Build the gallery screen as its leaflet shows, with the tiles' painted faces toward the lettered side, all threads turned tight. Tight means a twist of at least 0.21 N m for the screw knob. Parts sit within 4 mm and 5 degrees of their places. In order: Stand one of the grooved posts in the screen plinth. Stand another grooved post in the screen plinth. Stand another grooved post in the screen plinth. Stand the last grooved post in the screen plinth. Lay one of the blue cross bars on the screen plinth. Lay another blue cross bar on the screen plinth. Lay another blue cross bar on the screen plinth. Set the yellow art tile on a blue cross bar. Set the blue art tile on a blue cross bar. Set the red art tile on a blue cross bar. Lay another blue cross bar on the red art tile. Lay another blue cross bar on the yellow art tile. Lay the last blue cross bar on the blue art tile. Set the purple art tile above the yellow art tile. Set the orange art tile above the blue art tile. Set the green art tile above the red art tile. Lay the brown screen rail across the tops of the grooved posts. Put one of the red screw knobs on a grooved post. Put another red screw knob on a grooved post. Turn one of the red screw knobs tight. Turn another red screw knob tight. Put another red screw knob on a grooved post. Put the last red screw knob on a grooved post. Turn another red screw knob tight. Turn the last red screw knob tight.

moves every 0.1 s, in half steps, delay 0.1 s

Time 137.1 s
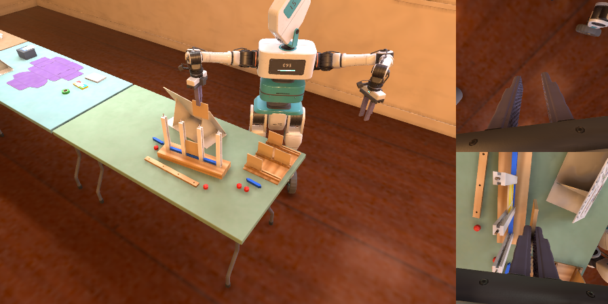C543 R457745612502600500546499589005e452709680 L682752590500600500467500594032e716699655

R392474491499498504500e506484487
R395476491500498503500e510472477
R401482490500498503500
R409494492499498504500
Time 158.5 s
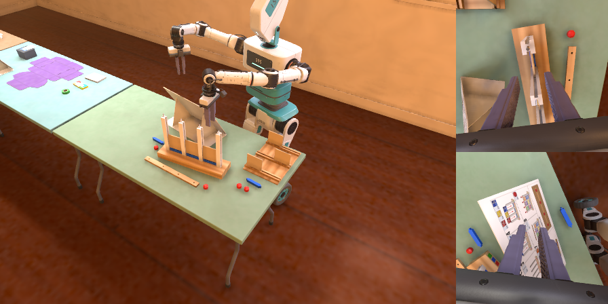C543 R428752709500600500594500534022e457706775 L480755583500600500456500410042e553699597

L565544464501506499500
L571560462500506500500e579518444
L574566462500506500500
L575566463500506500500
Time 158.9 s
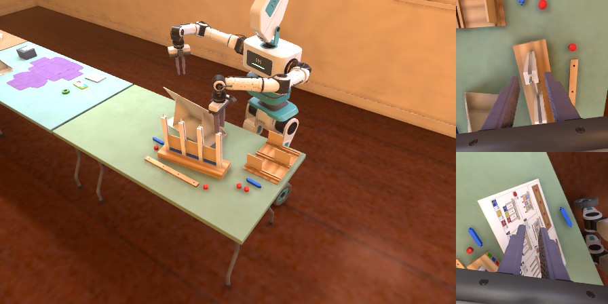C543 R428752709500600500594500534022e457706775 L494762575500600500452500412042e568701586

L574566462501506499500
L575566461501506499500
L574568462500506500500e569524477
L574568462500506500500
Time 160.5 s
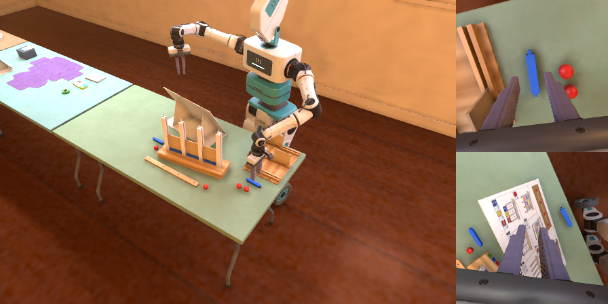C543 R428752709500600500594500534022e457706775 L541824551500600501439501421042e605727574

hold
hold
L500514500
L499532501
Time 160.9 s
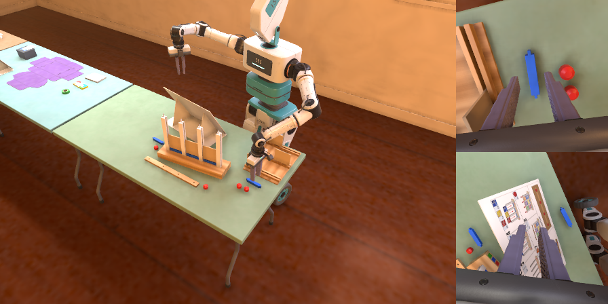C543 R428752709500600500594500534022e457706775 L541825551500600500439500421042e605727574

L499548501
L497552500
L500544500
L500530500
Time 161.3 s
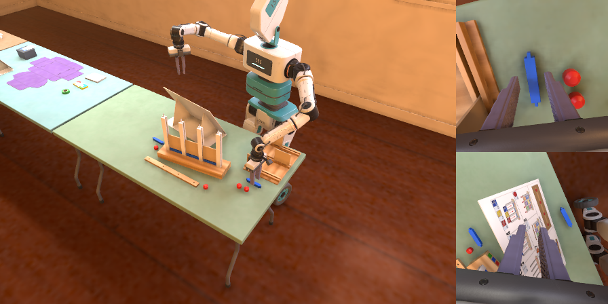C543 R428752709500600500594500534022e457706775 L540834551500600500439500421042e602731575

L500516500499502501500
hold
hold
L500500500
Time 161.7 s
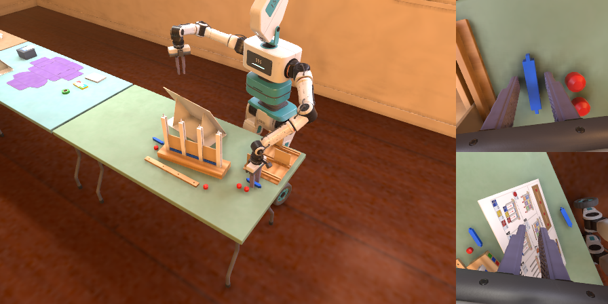C543 R428752709500600500594500534022e457706775 L540838551500600500438500422042e601734575

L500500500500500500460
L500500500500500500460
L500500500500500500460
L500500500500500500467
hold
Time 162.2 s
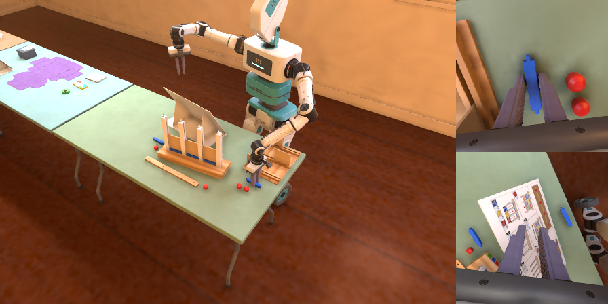C543 R428752709500600500594500534022e457706775 L540838551500600500438500422018e601734575

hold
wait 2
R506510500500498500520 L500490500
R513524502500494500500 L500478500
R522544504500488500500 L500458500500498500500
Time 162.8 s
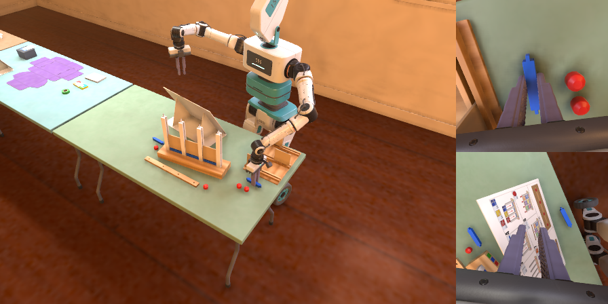C543 R429753709500600500594500535022e457706776 L540837551500600500438500422017e602733575

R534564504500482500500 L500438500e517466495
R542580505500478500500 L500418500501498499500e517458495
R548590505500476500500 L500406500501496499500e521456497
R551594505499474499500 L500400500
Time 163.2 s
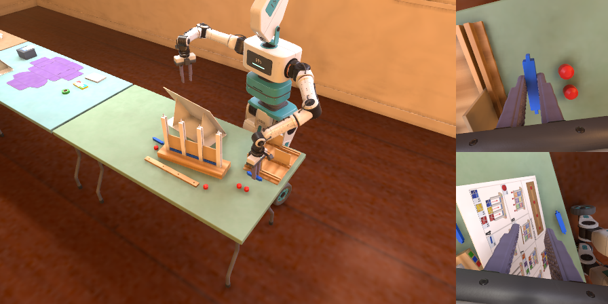C543 R437768710500600500588500548042e458710780 L540822551500600500439500421018e605727574

R551594505499474499500 L500398500500496500500
R549592503500474500500 L500396500500496500500
R549592503500474500500 L500396500501496499500
R549592506500476500500 L500398500501496499500e504462502
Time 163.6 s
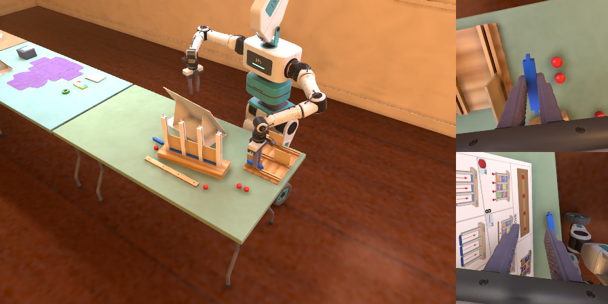C543 R449792711500600500575500567042e461717785 L540796551499600500442499419017e611716574

R549592506500476500500 L500398500501494499500e503460503
R551594505499474499500 L500396500e501462504
R548592505499474499500 L499400501500496500500e498466504
R542582505500478500500 L491408505500496500500e486470502
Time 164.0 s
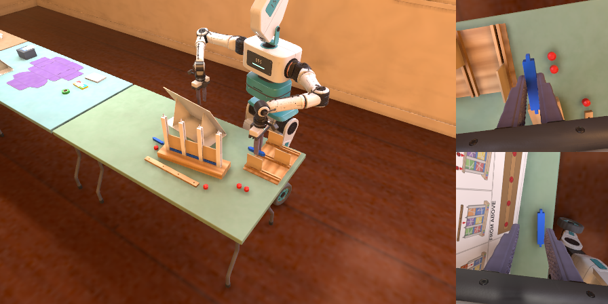C543 R459810712500600500562500578042e460720784 L540776551499600500444500417017e612710575

R538570503499482501500 L480420511501496499500e473468503
R527550502499486501500 L457442521500496497500
R515528502500492500500 L436462531499494499500
R506512500499496499500 L422480542
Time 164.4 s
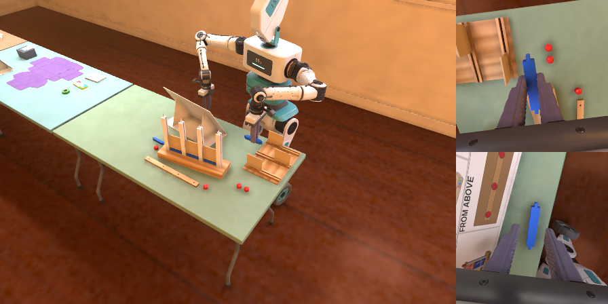C543 R466824713499600500552500586042e458724781 L534760554500600500447500415017e607703575

R503504500 L412490546501496501500
R500500500500500500500 L409496549501496501500
L409496549499496501500e419486521
Re496494496 L408494547499494501500e417484528
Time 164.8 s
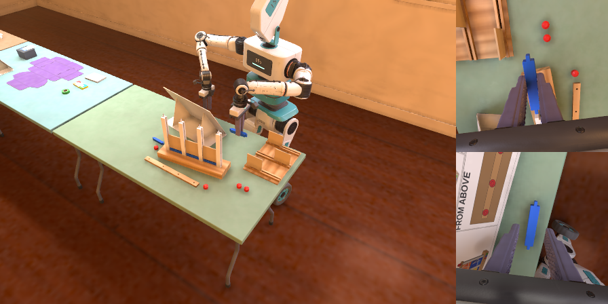C543 R467825713500600500551500586042e458725780 L514758565500600501450501413017e590701578

L408492547e414492533
L409496549499496501500e414496539
L410496547499496501500e413498548
L416502545500496500500e419504553
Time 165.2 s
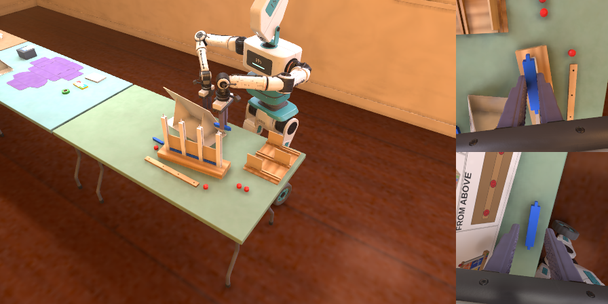C543 R467825713500600500551500586042e458724780 L494757575500600500453500412017e570699585

L426512538501496501500
L444526527500496503500
L465538518499496501500
L483536508
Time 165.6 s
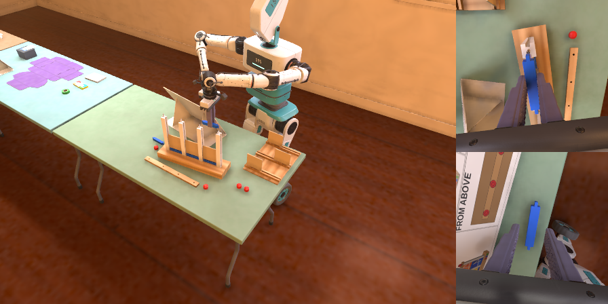C543 R467825713500600500551500586042e458724780 L480761583500600500456500410017e554701596

L496526501
L501514499
hold
L500500500
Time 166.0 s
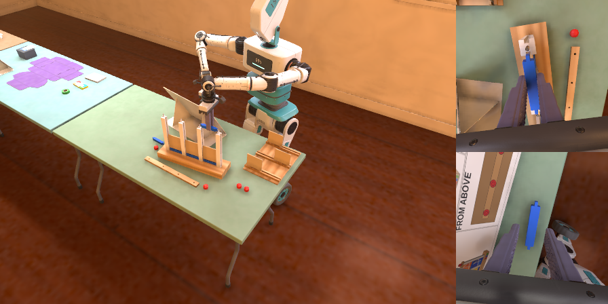C543 R467825713500600500551500586042e458724780 L478766584500600500457500410017e552704596

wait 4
R499502499
hold
hold
hold
L500506500501498501500
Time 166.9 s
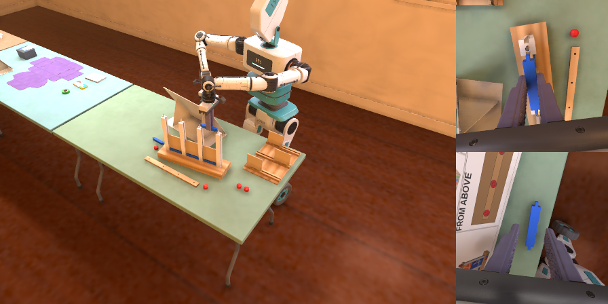C543 R467825713500600500551500586042e458724779 L478766584500600500457500410017e552704596

L500516500
L501528499
L500538500
L500556500
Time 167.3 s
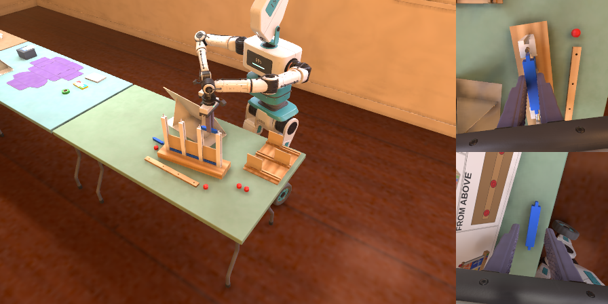C543 R467825713500600500551500586042e458724779 L479770584499600501458500409017e553706595

L499572499e503530494
L499582499e502532496
L500582500
L500574500
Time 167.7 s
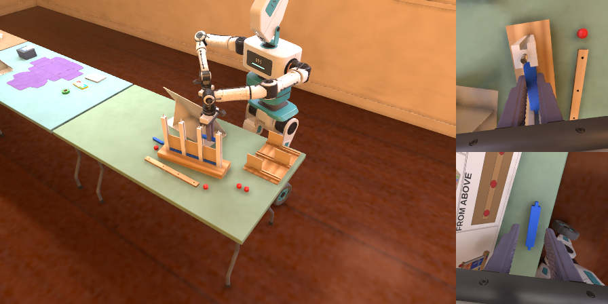C543 R467825713500600500551500586042e458724779 L479788583500600501458500409017e553715594

L500562500
L500540500
L500520500
L500508500
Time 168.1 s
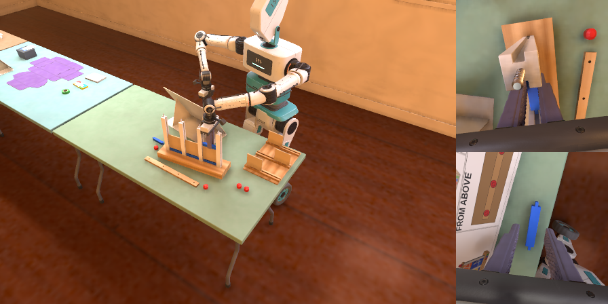C543 R467825713500600500551500586042e458724779 L479798583500600501458500409017e553720594

hold
hold
R501514501
R501532504500502500500
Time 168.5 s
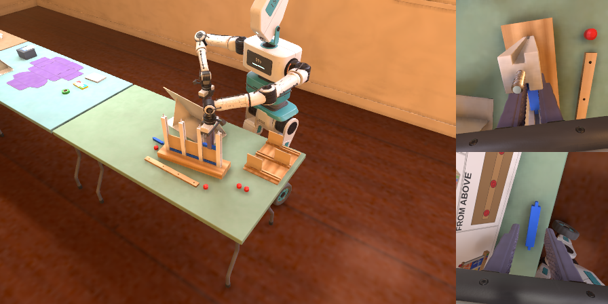C543 R467825713500600500551500586042e458724779 L479798583500600500458500409017e552720594

R500546503
R500554503
R501546501
R500530500500500500500
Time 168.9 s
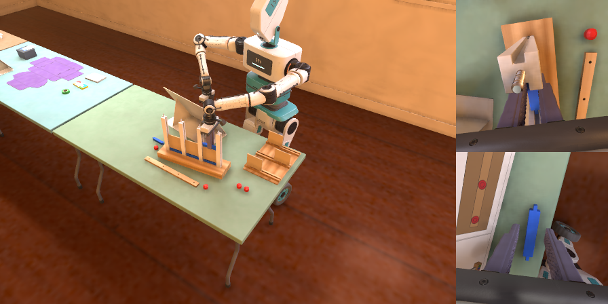C543 R467836713500600500552500586042e456727776 L479798583500600500458500409017e552720594

R500514500
hold
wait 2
R500500500500500500460
R500500500500500500460
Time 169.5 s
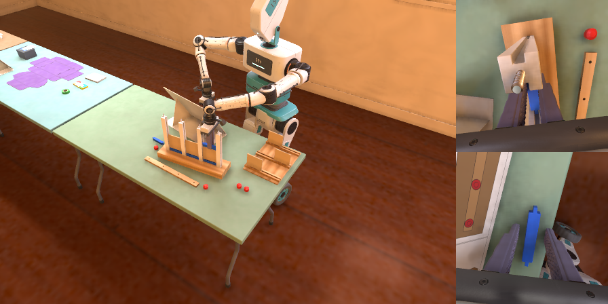C543 R467838713500600500552500586042e456729774 L479798583499600501458500409017e552720594

R500500500500500500460
R500500500500500500464
hold
hold
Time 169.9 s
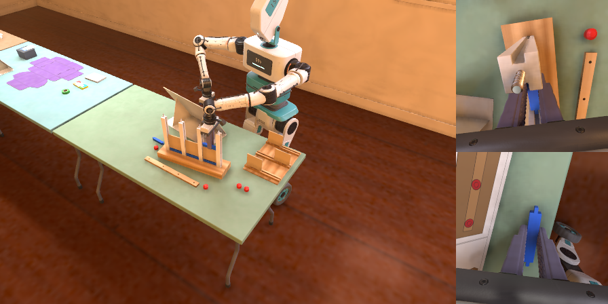C543 R467839713500600500552500586017e456729774 L479798583499600501458500409017e552720594

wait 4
R500490500 L500500500500500500515
R497478500 L500498500
R492458500500504500500 L500488500
R484440501500508500500 L500474500
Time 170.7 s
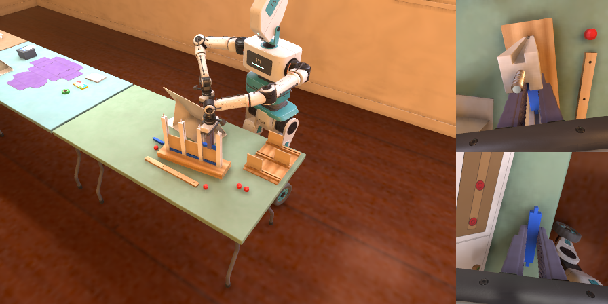C543 R466833713500600500553500585017e457727777 L479797583499600500457500409032e553720594

R472424502500512500500 L500450500
R460414504500518500500 L500430500
R452412507501522499500 L500410500e503448503
R446412506501524499500 L501398501
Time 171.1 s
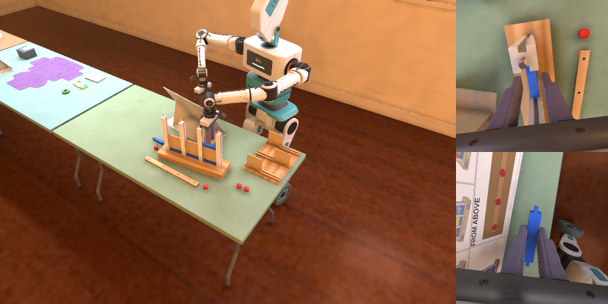C543 R459818714500600500561500579017e460723783 L478785583499600500457500409032e553715594

R443410506501524501500 L500394500
R443410506501524501500 L504398499
R445410505500524500500 L517412495
R445410505500524500500 L533430491
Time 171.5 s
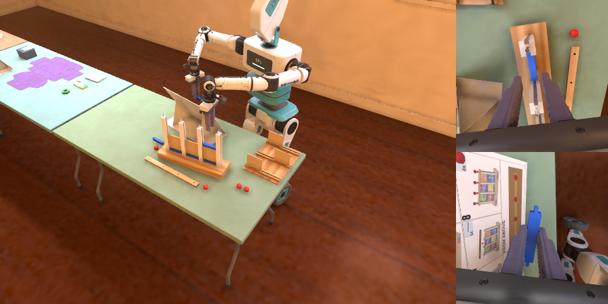C543 R447797715500600500575500566017e463719788 L479762583499600500457500409032e553704596

R445410505501526501500e496478493 L557454482e559470464
R445410505501526501500 L580474475e581476449
R443410503500524500500 L595490470e594488446
R445412505501524499500 L600496470e600496452
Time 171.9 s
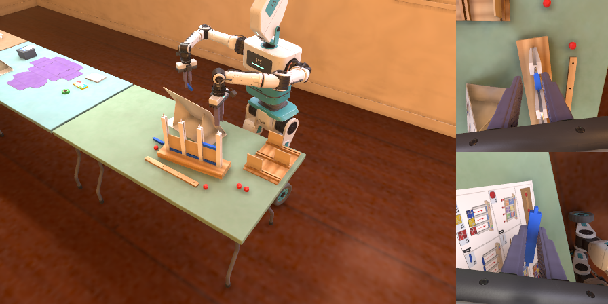C543 R435777717500600500586500551017e462715787 L493753579499600500458500409032e565697588

R449420506501522501500 L602498469e601502459
R457432504501518501500 L602500469e598504467
R470452503501514501500 L602498469
R481472504501508501500 L602498469
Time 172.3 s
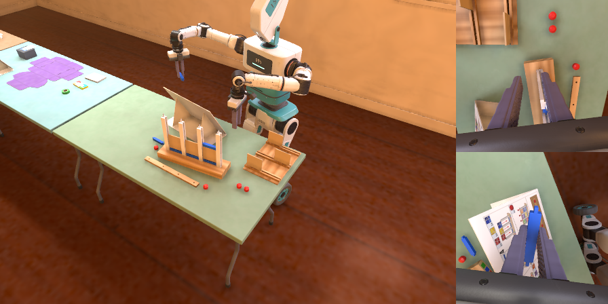C543 R424760718500600500593500536017e459710781 L519753571499600500458500409032e593697578

R490488501 L602498469
L603498470500500497500
L603498470
L600498470e586516508
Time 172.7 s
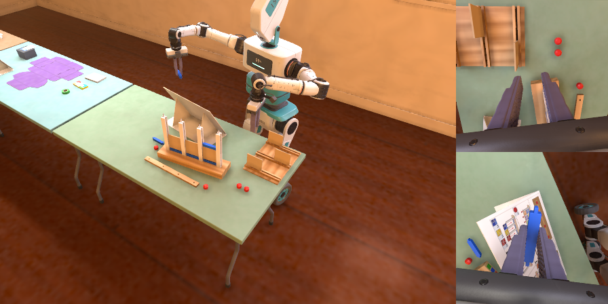C543 R423758718500600500594500535017e459709781 L539752565499600500457500409032e609700576

L589498472e573512511
L576498476
L553498484
L533500491
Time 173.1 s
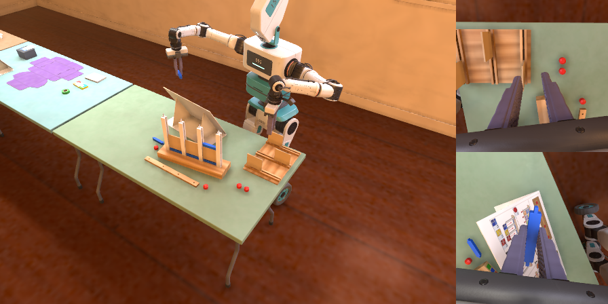C543 R423758718500600500594500535017e459709781 L558752559499600500457500409032e628705579

L514500495
hold
hold
hold
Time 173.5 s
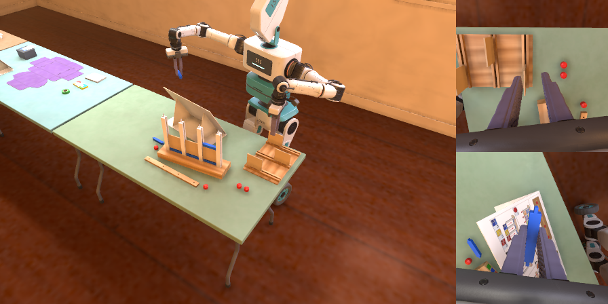C543 R423758718500600500594500535017e459709781 L560752559500600500457500410032e629705579

B500500501
B499500506
B499500516
B498500527
R500500497 L503500500 B497500538
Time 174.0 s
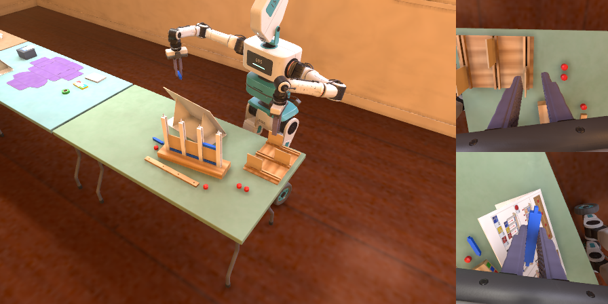C543 R423758713500600500593500538017e456709776 L565752559500600500461500408032e635705582

L503500500 B497500549
R502498499 B497500557
L502500499 B496500564
R501500497 B495499570
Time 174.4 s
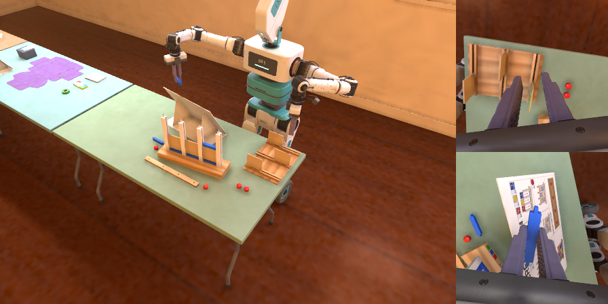C543 R424758690500600500586500552017e447709755 L589752560500600500475500403032e657705595

B495499574
B495500576
R500500500 L500500500 B495500576
B495500575
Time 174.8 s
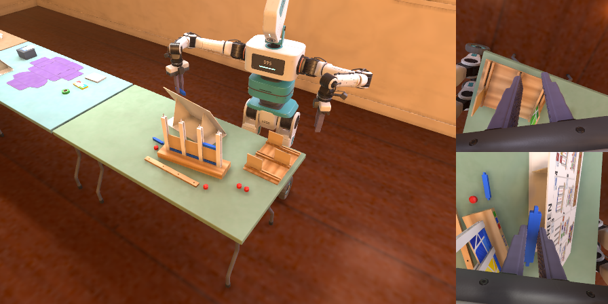C543 R433758657500600501571500570017e440709726 L624752569500600500498500400032e682705619

B495500572
B495500568
B496499562
B497499554
